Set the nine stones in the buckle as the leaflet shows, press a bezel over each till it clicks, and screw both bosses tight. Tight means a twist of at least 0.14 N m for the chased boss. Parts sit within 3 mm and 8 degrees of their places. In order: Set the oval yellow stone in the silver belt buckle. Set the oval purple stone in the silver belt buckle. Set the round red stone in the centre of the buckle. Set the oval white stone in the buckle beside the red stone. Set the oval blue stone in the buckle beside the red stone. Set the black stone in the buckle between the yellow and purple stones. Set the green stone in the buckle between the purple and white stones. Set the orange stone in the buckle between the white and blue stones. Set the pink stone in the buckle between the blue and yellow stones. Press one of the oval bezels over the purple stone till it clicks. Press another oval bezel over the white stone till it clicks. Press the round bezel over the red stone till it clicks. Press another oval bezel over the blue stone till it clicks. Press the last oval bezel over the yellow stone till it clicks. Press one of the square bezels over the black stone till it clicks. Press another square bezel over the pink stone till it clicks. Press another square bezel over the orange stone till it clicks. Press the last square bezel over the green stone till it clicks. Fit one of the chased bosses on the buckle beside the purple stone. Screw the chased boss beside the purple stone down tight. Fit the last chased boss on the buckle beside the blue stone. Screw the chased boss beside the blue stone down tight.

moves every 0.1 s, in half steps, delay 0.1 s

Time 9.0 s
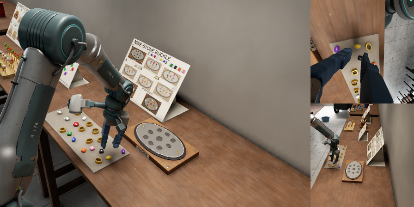C533 R458679450480598494406479474029e443551391

hold
hold
hold
R501496498
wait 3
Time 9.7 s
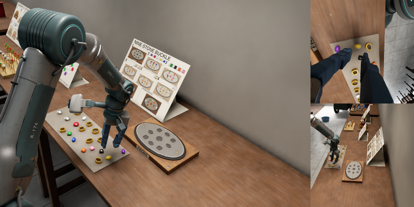C533 R459679450480598495406479474029e443551390

R500482497
R500474497500498500500
R498504496500494500500
R497548498498492499500
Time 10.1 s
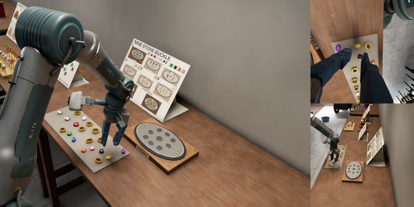C533 R459676450480598495406479473029e442550389

R498560499498494499500
R500542500
R500518497
hold
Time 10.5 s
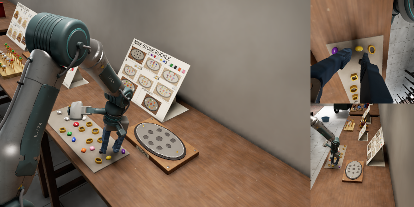C533 R458687451481598493407479470029e444555395

R500498497
hold
R500500497
R497508490
R494518484502498501500
